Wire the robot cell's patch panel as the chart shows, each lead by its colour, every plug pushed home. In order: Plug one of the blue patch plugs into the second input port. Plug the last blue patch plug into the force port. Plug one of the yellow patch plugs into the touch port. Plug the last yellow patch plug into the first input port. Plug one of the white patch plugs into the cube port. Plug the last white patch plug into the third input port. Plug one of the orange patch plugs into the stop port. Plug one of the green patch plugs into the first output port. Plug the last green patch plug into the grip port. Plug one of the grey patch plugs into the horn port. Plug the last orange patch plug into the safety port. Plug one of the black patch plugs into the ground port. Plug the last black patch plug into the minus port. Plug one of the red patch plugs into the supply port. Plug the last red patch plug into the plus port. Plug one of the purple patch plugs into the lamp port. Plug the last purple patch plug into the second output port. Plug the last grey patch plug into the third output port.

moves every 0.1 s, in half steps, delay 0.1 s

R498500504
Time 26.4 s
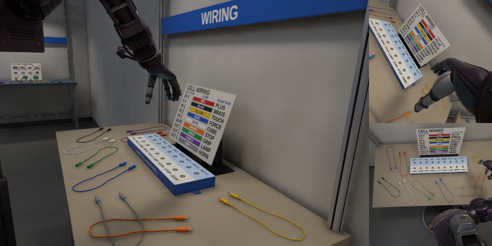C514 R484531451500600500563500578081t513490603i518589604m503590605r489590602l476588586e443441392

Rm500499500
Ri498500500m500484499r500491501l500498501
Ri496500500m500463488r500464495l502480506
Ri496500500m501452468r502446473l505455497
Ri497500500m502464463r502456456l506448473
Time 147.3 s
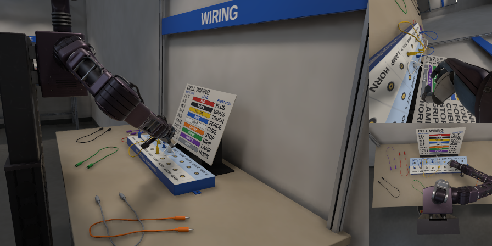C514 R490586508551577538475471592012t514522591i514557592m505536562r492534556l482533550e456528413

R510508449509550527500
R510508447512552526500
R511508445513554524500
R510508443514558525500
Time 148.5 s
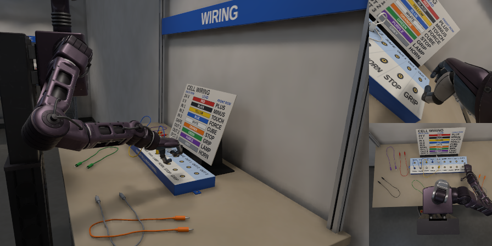C514 R496590473536592516582460542012t514522591i514557592m505536562r492534556l482533550e414546409

R507496432526562515500
R505496431527562513500
R504496428529562510500
R501496425530562508500
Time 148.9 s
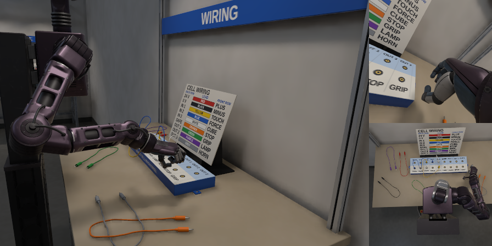C514 R496589459534592518594466500012t514522591i514557592m505536562r492534556l482533550e402552414

R501494425530562508500
R499496426529562505500
R499498426528562503500
R497504425529562501500
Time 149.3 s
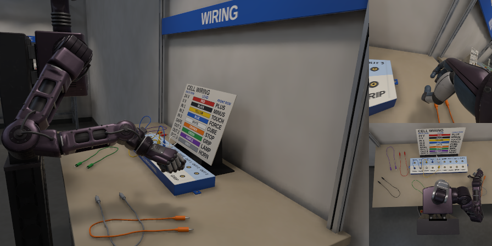C514 R496588443538590522586474457012t514522591i514557592m505536562r492534556l482533550e395558422

R496508427528564498500
R496518431526564497500
R494526435525566499500e508546571
R493538441522564500500e516536557
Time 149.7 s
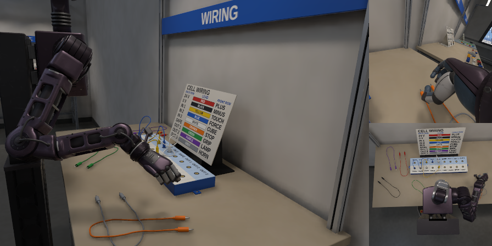C514 R495590428547586520561485422012t514522591i514557592m505536562r492534556l482533550e393566434

R493548447520562501500e521528544
R493556461515556501500e524520528
R495558473512550504500e526518524
R496554485509538504500e526512515
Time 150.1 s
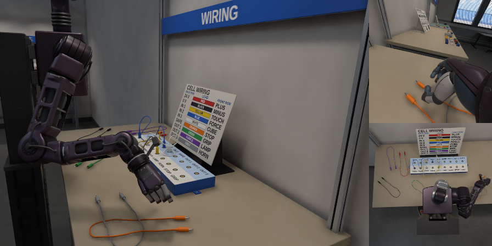C514 R494599418553584511526496404012t514522591i514557592m505536562r492534556l482533550e397570440

R497546492506528505500e522508509
R497530496503516504500e513502500
hold
hold
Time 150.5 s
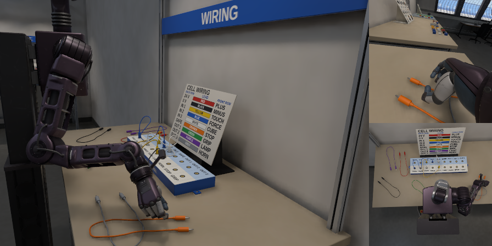C514 R493607415552585505510500400012t514522591i514557592m505536562r492534556l482533550e399571441

hold
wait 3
R503498504
hold
hold
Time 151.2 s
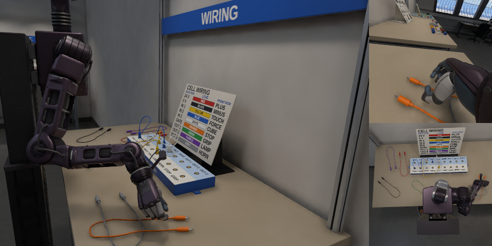C514 R493606416552585505510500400012t514522591i514557592m505536562r492534556l482533550e400571441

hold
R519514498500502500500
R538530494499504502500
R549540491499506502500
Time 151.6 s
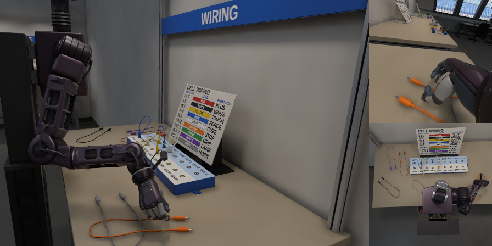C514 R496609415552586505509500400012t514522591i514557592m505536562r492534556l482533550e403572442

R544540493
R531536495
R518532500
R511526501
